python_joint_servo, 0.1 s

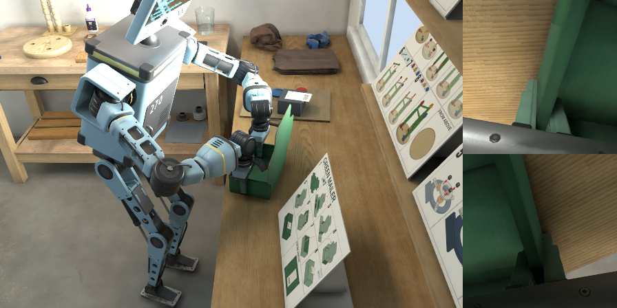R joints 79 29 -77 96 -117 90 -115, 469 -119 829, 1 1 -100, -1 -100 -1, 9. L joints 78 27 -76 97 62 -93 66, 460 111 834, 0 2 -100, 0 -100 -2, 9. Torso joints 462. Base. Camera 916 -1368 1938, -30 76 -58, 94 34 -4
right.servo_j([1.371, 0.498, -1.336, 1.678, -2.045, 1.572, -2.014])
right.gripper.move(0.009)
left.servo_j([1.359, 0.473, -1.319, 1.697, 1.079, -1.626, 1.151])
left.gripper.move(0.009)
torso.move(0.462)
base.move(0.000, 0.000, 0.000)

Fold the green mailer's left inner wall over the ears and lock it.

right.servo_j([1.372, 0.483, -1.357, 1.659, -2.061, 1.594, -2.006])
right.gripper.move(0.000)
left.servo_j([1.358, 0.487, -1.300, 1.708, 1.098, -1.616, 1.143])
left.gripper.move(0.000)
